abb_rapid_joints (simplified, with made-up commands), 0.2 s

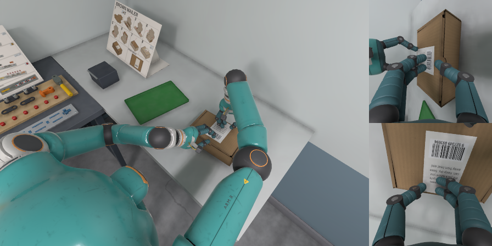R joints 96 28 -66 49 80 -98 -57, 600 -104 94, 0 -11 -99, -13 99 -10, 18, tips 0 -17 146, 12 19 147, -12 17 147. L joints 55 18 -45 119 11 -85 58, 485 -76 109, 73 -41 -54, -58 5 -81, 15, tips 0 17 146, 12 -16 147, -12 -16 147. Torso joints 476. Base. Camera 80 -233 759, 50 34 -80, 58 -81 2
T_ROB_R: MoveAbsJ [96.0,27.5,-65.9,49.4,80.2,-98.4,-57.1], v10, fine, tool0;
T_ROB_R: g_MoveTo 18.1;
T_ROB_R: Set_thumb [0.0,-17.2,145.6];
T_ROB_R: Set_index [11.5,19.1,147.3];
T_ROB_R: Set_middle [-11.5,16.8,147.0];
T_ROB_L: MoveAbsJ [54.7,17.8,-45.4,119.0,10.8,-85.4,58.0], v10, fine, tool0;
T_ROB_L: g_MoveTo 15.3;
T_ROB_L: Set_thumb [0.0,16.7,145.7];
T_ROB_L: Set_index [11.5,-15.8,146.7];
T_ROB_L: Set_middle [-11.5,-15.6,146.8];
Set_torso [476.0];
Set_base [0.0,0.0,0.0];

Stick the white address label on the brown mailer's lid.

T_ROB_R: MoveAbsJ [95.7,27.4,-66.3,49.5,79.8,-97.9,-56.9], v30, fine, tool0;
T_ROB_R: g_MoveTo 22.3;
T_ROB_R: Set_thumb [0.0,-17.5,145.1];
T_ROB_R: Set_index [11.5,26.9,150.2];
T_ROB_R: Set_middle [-11.5,16.4,146.9];
T_ROB_L: MoveAbsJ [54.8,17.9,-45.2,119.0,10.9,-85.4,57.9], v20, fine, tool0;
T_ROB_L: g_MoveTo 14.8;
T_ROB_L: Set_thumb [0.0,16.6,145.8];
T_ROB_L: Set_index [11.5,-15.0,146.7];
T_ROB_L: Set_middle [-11.5,-15.7,146.8];
